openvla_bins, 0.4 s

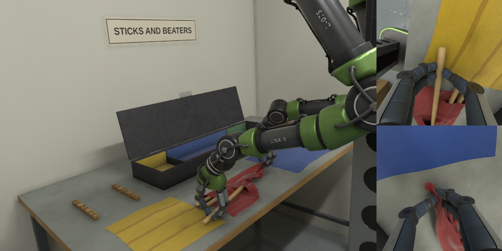R 313 156 1222, 8 97 24, 58 15 -80, 0, tips 0 -7 145, 12 3 147, -12 2 146. L 71 258 890, 4 95 31, -84 -14 53, 8, tips 0 13 145, 12 -12 147, -12 -11 147. Base. Camera 1295, -8 -97 -24

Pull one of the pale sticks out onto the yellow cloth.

132 126 134 128 131 129 0 128 128 128 128 128 128 128 128 128 128 128 128 128 128 128 0 128 128 128 128 128 128 128 128 128 128 128 128
